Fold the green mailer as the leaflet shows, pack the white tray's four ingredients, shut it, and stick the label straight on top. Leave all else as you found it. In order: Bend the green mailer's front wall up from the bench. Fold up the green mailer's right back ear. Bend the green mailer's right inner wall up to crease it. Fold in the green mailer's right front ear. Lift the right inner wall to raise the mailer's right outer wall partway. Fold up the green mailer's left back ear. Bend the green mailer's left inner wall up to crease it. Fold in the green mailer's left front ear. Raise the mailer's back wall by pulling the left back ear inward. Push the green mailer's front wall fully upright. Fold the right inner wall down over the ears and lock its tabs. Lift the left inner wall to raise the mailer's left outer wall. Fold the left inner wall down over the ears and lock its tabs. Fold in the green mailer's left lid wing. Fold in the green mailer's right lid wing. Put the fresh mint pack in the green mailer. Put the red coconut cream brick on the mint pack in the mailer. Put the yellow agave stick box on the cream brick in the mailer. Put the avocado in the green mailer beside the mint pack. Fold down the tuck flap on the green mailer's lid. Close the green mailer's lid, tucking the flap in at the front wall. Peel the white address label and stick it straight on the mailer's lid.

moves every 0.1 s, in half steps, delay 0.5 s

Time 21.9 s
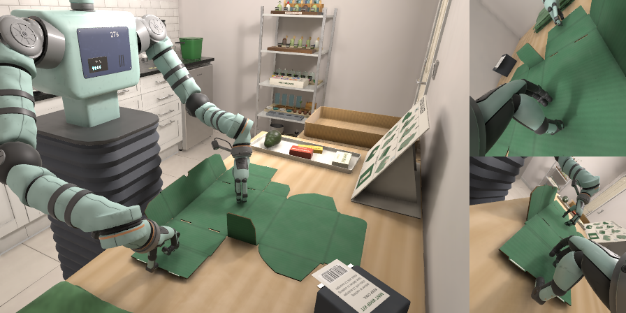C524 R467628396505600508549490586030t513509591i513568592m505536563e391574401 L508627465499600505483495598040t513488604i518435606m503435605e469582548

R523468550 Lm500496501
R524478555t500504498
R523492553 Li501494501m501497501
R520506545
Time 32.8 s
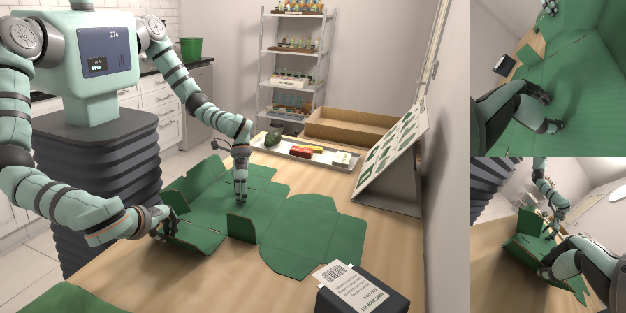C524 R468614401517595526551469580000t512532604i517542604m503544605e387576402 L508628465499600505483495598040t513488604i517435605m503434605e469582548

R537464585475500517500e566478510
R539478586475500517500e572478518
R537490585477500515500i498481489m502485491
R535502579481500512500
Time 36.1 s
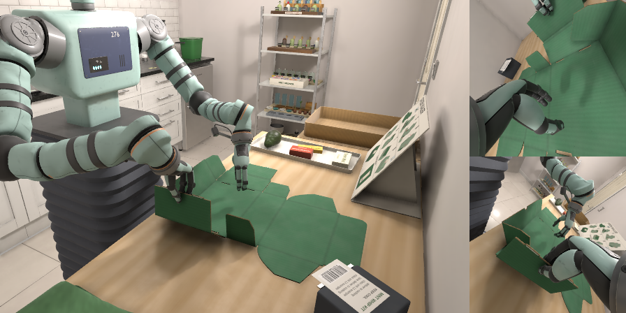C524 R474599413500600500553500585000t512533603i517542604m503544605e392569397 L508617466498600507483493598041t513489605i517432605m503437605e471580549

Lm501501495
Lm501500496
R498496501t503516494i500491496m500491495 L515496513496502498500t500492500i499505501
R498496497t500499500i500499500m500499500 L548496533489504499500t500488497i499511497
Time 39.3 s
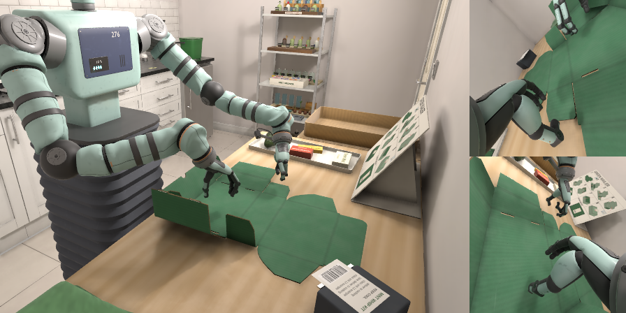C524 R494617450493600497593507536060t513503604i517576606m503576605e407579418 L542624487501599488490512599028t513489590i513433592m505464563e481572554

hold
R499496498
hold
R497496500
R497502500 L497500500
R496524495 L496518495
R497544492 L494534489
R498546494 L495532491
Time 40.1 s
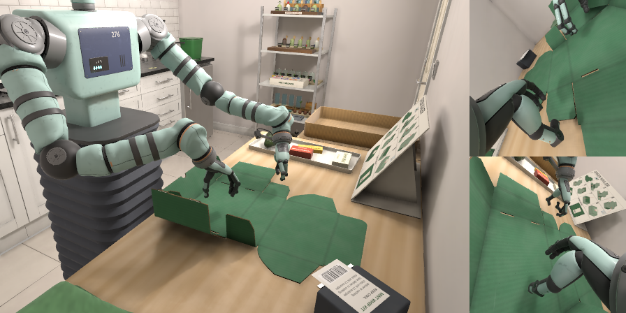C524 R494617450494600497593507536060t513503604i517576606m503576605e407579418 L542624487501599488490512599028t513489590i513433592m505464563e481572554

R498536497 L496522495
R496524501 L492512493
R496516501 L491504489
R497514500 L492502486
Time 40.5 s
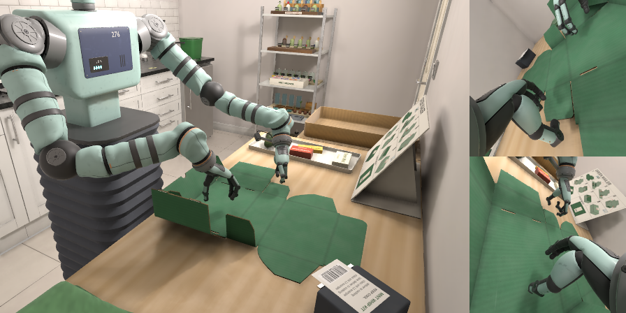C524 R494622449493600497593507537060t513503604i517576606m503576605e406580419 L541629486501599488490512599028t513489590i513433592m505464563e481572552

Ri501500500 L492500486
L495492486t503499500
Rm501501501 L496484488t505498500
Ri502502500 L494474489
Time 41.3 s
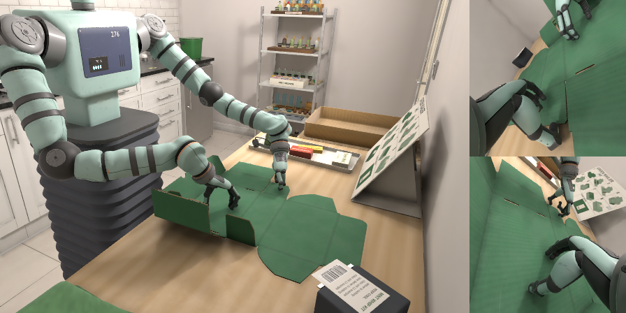C524 R494628449496600498593505536058t513503604i517573605m503574605e405581420 L540630484501599489491511599031t510492592i513433592m505464563e481571549

Ri502505500m501505501 L481458462t506495498
L476464453t506496498
Ri502505500m501506501 L474476447t506497498
Ri502505500 L475492444
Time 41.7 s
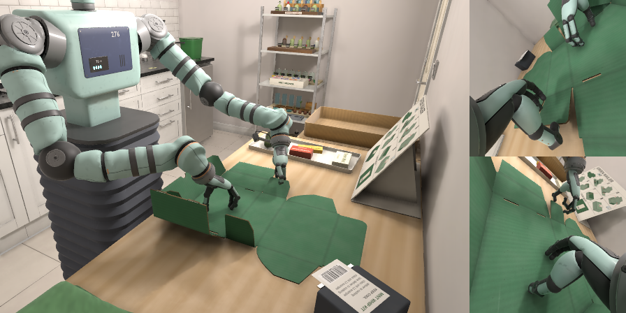C524 R494628448496600498593505536058t513503604i518573605m503573605e405581420 L539623482501599489491511599030t511490591i513433592m505464563e481571551

Ri502505500 L475510444
L475526448t502503501
Ri501504500 L479536456t501506502
L483524458t499505501
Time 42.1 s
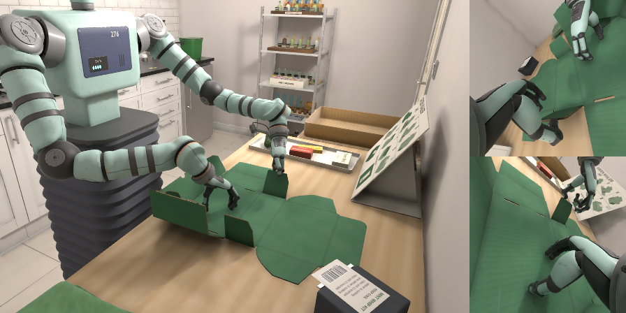C524 R494628448496600498593505536059t513503604i518575605m504574605e405581420 L535614474501599489491511599024t514485589i513433592m505464563e482570550

Rm500505502 L482522461t498504501
Rm499506502 L484526467t497503500
L488528471t497502500
Ri500504500 L491528479
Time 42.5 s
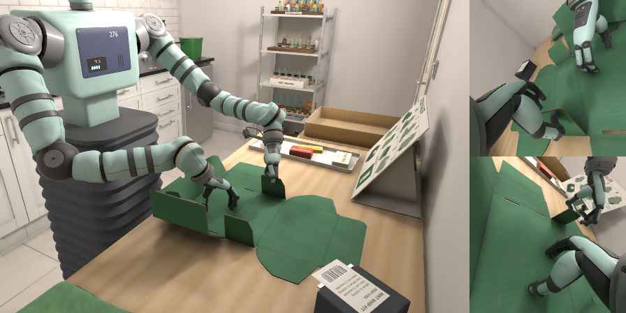C524 R494628448496600498593504536060t513503604i518575605m504575605e405581420 L530618463501599489490511599025t517486590i513433592m505464563e480571542

L495526486t498501500
Ri499498500 L497518492
Ri499497500m500508501
Ri499496500 L503484508t500500499
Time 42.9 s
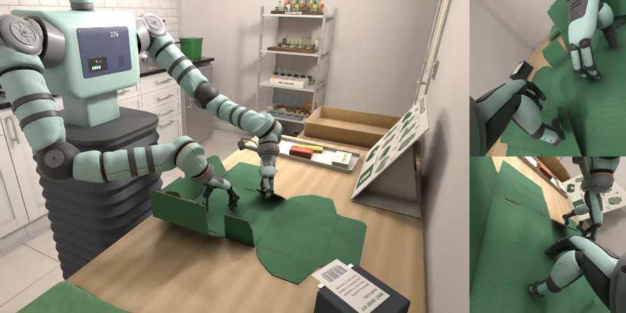C524 R494628448496600498593504536061t513503604i519578605m504574605e405581420 L527624455501599488490512599029t514490591i513433592m505464563e478570535

Ri499496500m500509501 L509464518t500499499
Rm500509502 L513456530
Ri499495500m500510502 L514460537
L516458541500502500500
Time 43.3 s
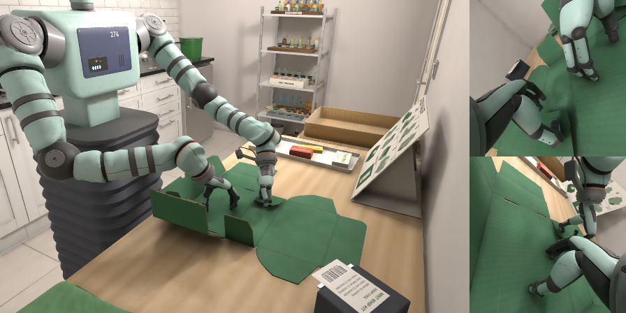C524 R494628448496600498593505536061t513503604i518578605m503574605e405581420 L526628453501599488490512599030t512491591i513433592m505464563e477569531

Ri500496500 L517454542500506500500
Rm500511501 L516454543498508501500
L514456547498508501500t501500500
L507470565501510502500
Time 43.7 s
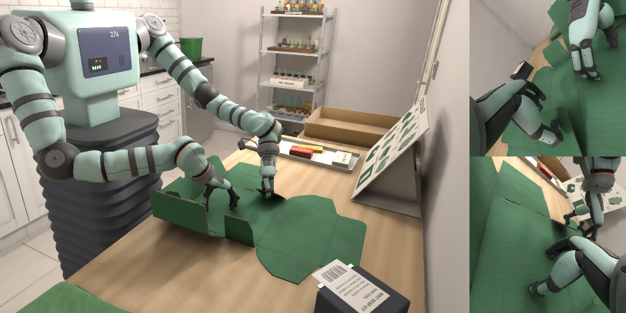C524 R494628448496600498593505536060t513503604i517577605m503574605e405581420 L528620458501599488490512599028t512489590i513433592m505464563e478571539

Rm500512502 L501486583501514502500e495512556
Ri501499501 L495496592500516500500
L492504592500516500500
Ri501500500 L488516590501518502500
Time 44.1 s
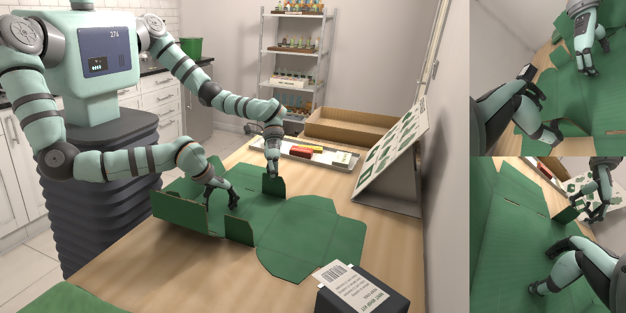C524 R494628448496600498593505536059t513503604i517574605m503574605e405581420 L532610468501599488495512599028t513489590i513433592m505464563e481570548

Ri501500500m500513501 L484528588501520502500
L482538585501520502500
Ri500501500 L479544581501522502500
L479544577503522500500
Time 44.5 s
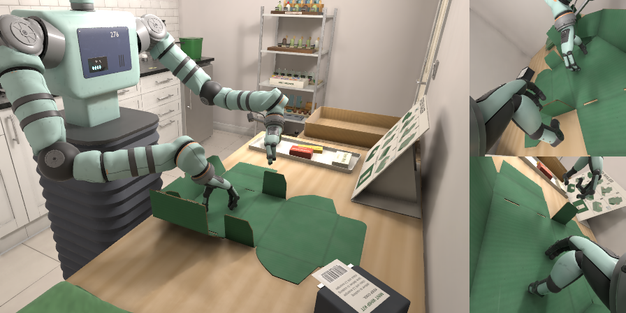C524 R494628448496600498593505536059t513503604i518574606m504574605e405581420 L531609487500599488506512599028t513489590i513433592m505464563e480573561

Rm500513501 L481540570503518500500
Ri500501500m500514501 L489524541501510502500
Ri500502500 L497506512501504502500
hold
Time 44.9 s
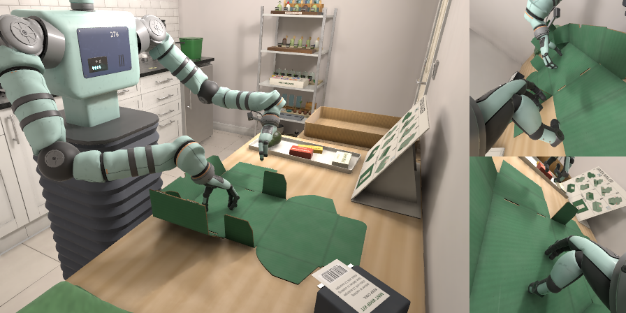C524 R494628448496600498593505536059t513503604i518574605m504575605e405581420 L527616506498599489521512597028t513489590i513433592m505464563e476575573

R498512501499498506500
Ri499501500
Rm500514500
hold
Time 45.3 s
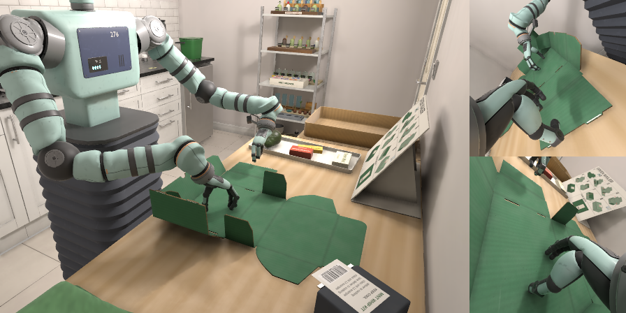C524 R494628448496600497593505536060t513503604i518575605m503575605e405581420 L524622516497599490530511595028t513489590i513433592m505464563e473576578

Rm500515500 L503500500
R500512500 L504500499
Rm501513501
L502500499
Ri501500500m501510501
hold
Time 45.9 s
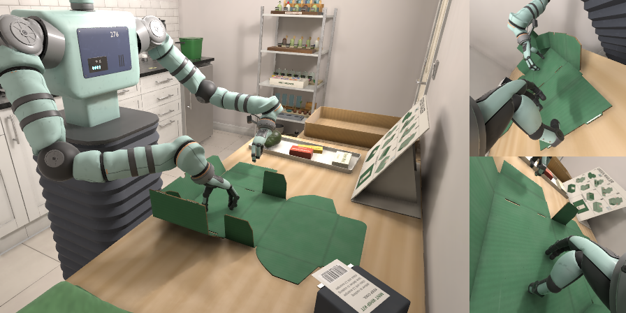C524 R494628448496600497593505537061t513503604i517576605m503576605e405581420 L524622516496599490530511595028t513489590i513433592m505464563e474576578

Rm500508501 L499514506500502500500
L495542516500506500500
Rm500507501 L495550516500508500500
Rm500506501 L498536507
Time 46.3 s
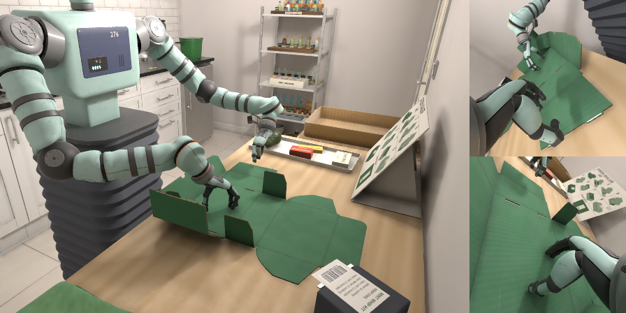C524 R494628448496600498593505537062t513503604i517576606m503579605e405581420 L524622516496599490530511595028t513489590i513433592m505464563e474576577

L498520497
Rm500505502 L495506491
Rm500504502 L493506488t499500500
Rm501503502 L495504486
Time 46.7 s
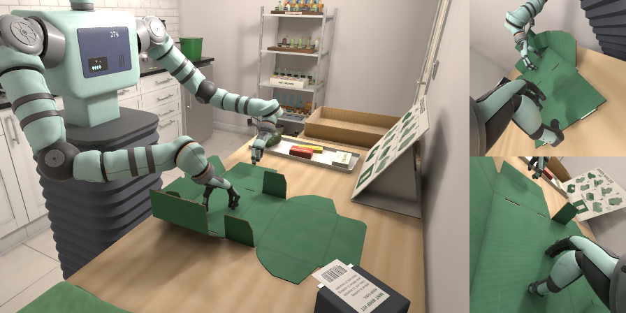C524 R494628448496600498593504537062t513503604i518576605m503579605e405581420 L524628518496599490533511594028t513489590i513433592m505464563e473577576

L495500486
Rm502503502 L495494486t500498500
L496486488
Rm502503501 L494476489t500496499
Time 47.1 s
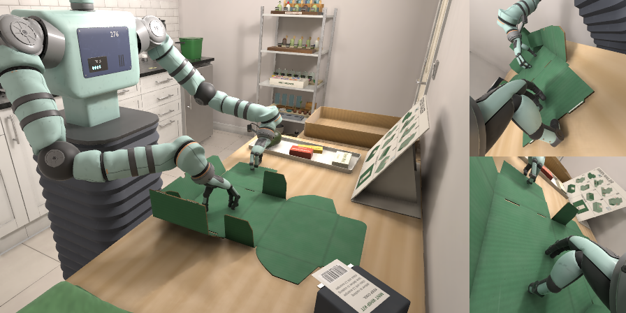C524 R494628448496600497593504537062t513503604i518576605m503579605e405581420 L523631518497599490534510594029t513490591i513433592m505464563e473577575

L492466486t500495498
L492460483t499494498
L490456477t498493497
L487454470
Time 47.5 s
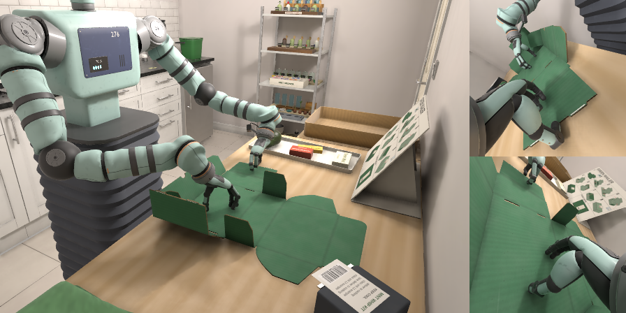C524 R494627449496600497593505537061t513503604i518576605m503577606e405581420 L523631517496599491534510594031t513492592i513433592m505464563e473577575

L482456461
L479460453t497493497
L477468447e501504482
L476480445e499508476
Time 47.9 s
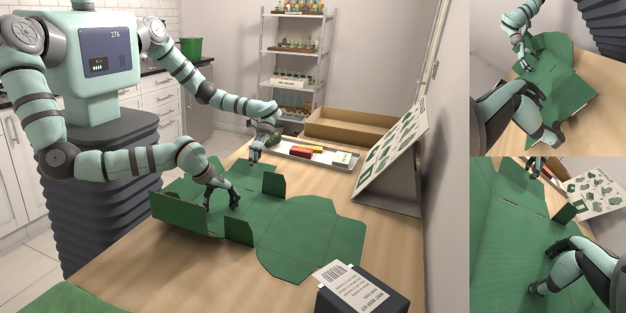C524 R494628448496600497593505536061t513503604i518576605m503576605e405581420 L522624515496600491534510594031t514492592i513433592m505464563e473576578

Rm503504502 L478496449e498510474
Ri500499500m503503502 L483508455
Ri499499500 L489512466t498501500
L497512482t497503501
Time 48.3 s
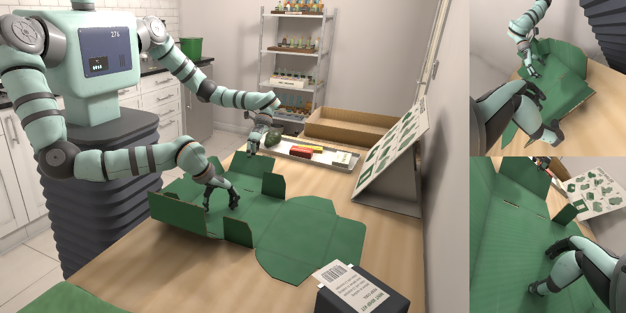C524 R494628448496600497593505536061t513503604i518576605m503576605e405581420 L519614508497600491534510594027t514488590i513433592m505464563e474575577

Rm502501501 L506510505t497505501
L516500531t498505501
Ri501500500 L517488545502496499500t500504501
Rm501503502 L515484546506486498500t500504501
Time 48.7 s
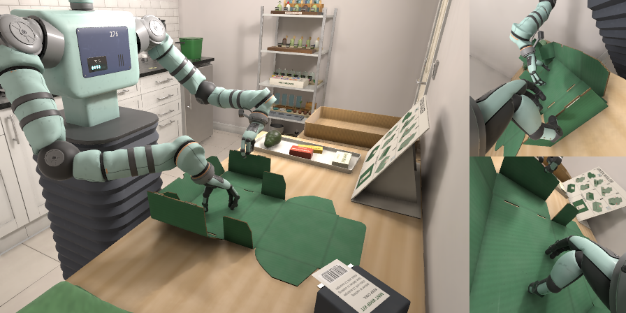C524 R494627448496600497593505536062t513503604i518576605m503578605e405581420 L514612498497600491534510594022t514483588i513433592m505464563e474576572

L501488550506476498500t501503500
Ri501501500 L480494563504470499500t502501500
L460502569503468500500t502499500e436516572
L445512563503468500500e422520565
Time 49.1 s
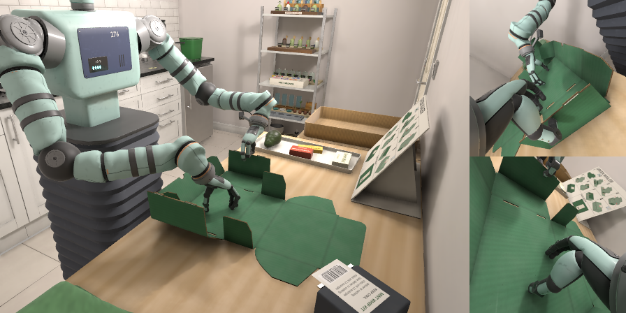C524 R495628448496600498593505537060t513503604i517575605m504575605e405581420 L516613502496599491533510594027t511487590i513433592m505464563e474576575

Rm501503502 L435524550503470500500e414522556
L426534539503470500500e406522545
L420536531503470500500e397522534
L417532523504472502500e395520525
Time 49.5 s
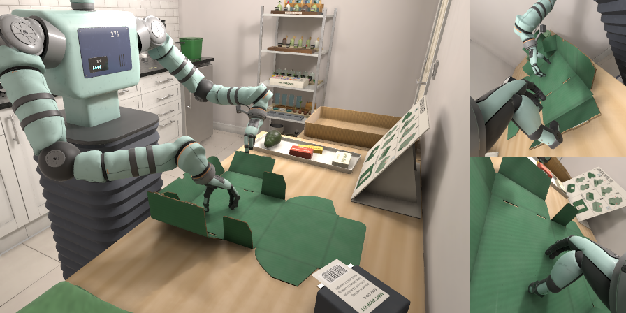C524 R494628448496600498593505537060t513503604i518575605m504576605e405581420 L514611514499600494515506599029t512490591i513433592m505464563e465577589

L414530516504474502500e397516514
L412524507504478502500e396512506
L421516503504482502500e410506498
L440510501504486502500e431504495
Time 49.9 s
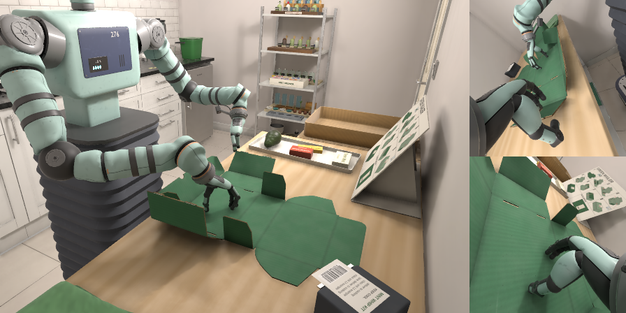C524 R494628448496600497593505537061t513503604i518576605m503576605e405581420 L500617525501600496491504600028t513489591i513433592m505464563e444582600

L464506500501492502500
L487502500
hold
hold
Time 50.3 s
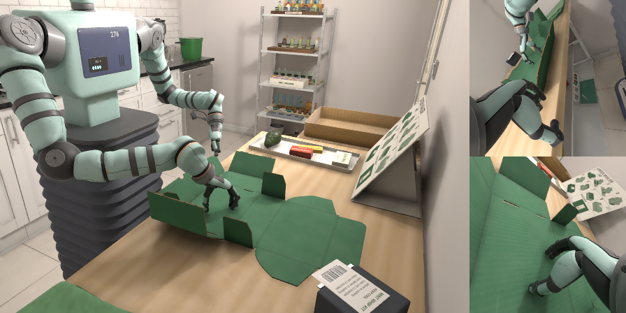C524 R494628448496600497593505537061t513503604i518576605m503576605e405581420 L481624528500600499473501596028t513489591i513433592m505464563e422585602

L502498499t500501501i500498501
Lt501508507i500488504m499497510
Lt501520509i501473503m498477529
Lt501531504i504465498m498445532
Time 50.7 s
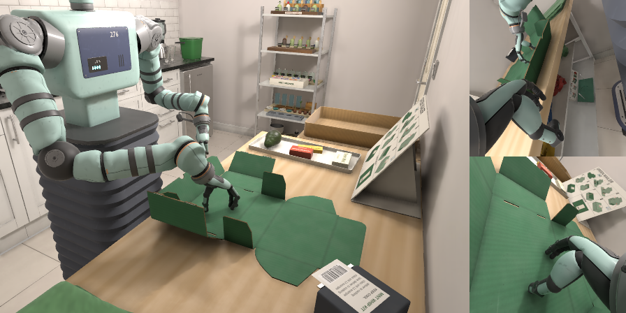C524 R494628448496600497593505537061t513503604i518576605m503576605e405581420 L474625529500600500467500595028t513489591i513433592m505464563e416585601

Lt499534492i505471494m499433517
Li504483494m500450501
hold
Rm502502501 Lm500489495
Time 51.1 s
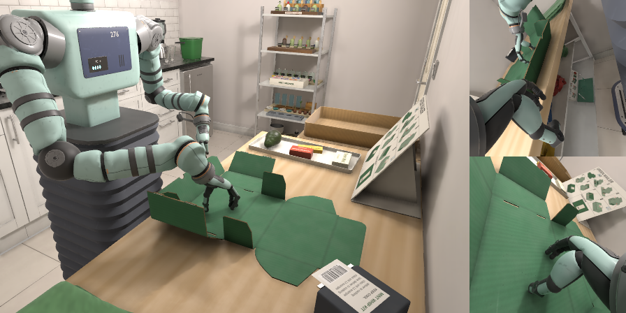C524 R494627448496600497593505537061t513503604i518576605m503576605e405581420 L474625529500600500468500595037t514493595i513425595m505463569e417585601

hold
L507506490500494500500
R496512501i499500500 L519520473500484500500
L528524468500482500500
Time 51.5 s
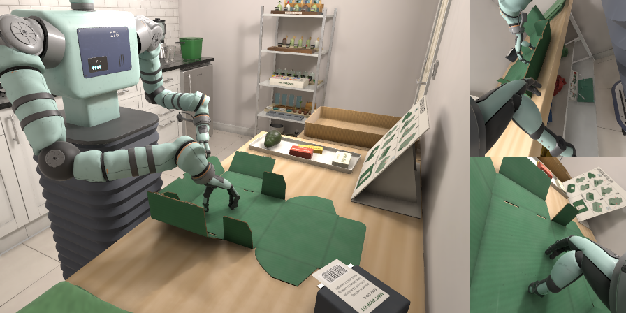C524 R494628448496600497593505537061t513503604i518576605m503576605e405581420 L474625529500600500468500595081t513527594i518391590m503397594e417585601

L530514474502490499500
L535504480500496500500
Ri500499500m502501502 L545498480500498500500
L548490473500500500500e548512471
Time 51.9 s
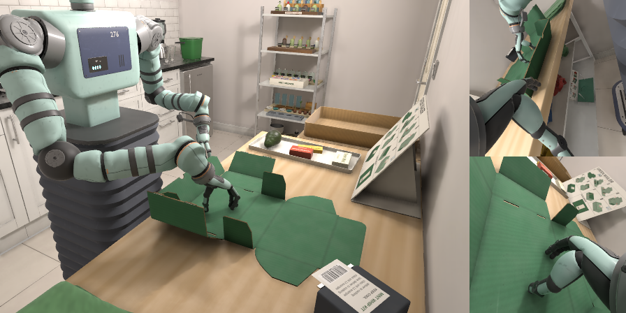C524 R494628448496600497593505537061t513503604i518576605m503576605e405581420 L475626527500600500464500593081t513531589i518390590m503389591e416587597

L543476464500506500500e554510469
L537470456500514500500
L531470448500524500500
L523476445501530502500
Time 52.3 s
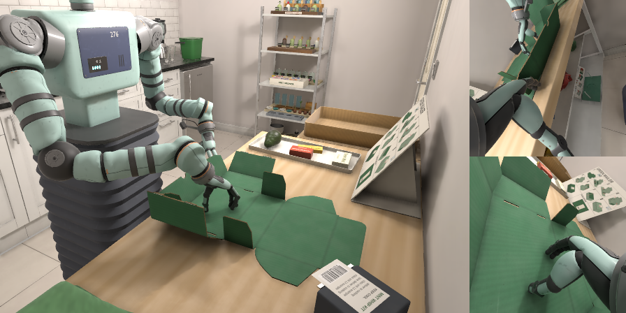C524 R494628448496600497593505537061t513503604i518576605m503577605e405581420 L483629521500600500458500591081t513531589i518390590m503389591e423590591

L513484442502534506500
L500490444502536509500i500498499
L489498450503536510500e551492461
L484506459503536513500
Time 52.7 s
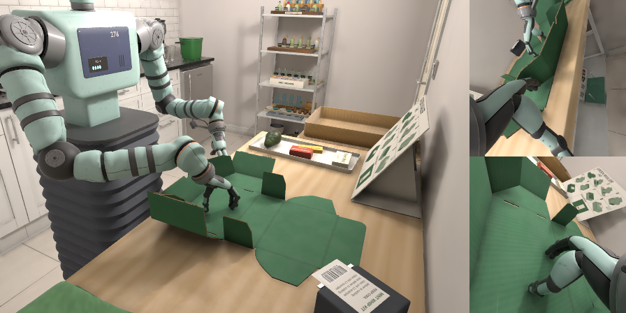C524 R494628448496600497593505537061t513503604i518576605m503576605e405581420 L491625513499600500465500594081t513531589i518390590m503390591e437591585

L480512467501536514500i501498499
L481514479501532514500
Ri499500500 L486512488501528512500
L490510493500520507500
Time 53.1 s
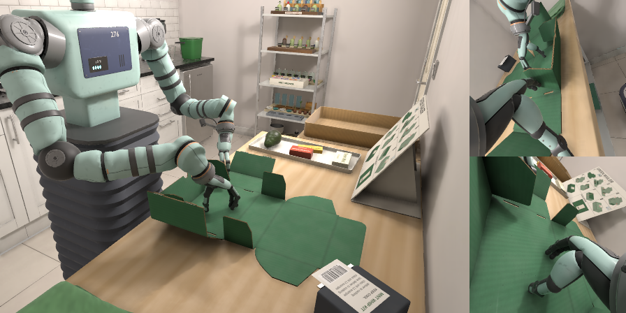C524 R494628448496600497593505537060t513503604i518575605m504576605e405581420 L493622501495600503491497600081t513531589i517391590m503389591e452589577

L495504496500510503500i501500500
Rm501502502 L497500500498504501500
hold
Ri501500500
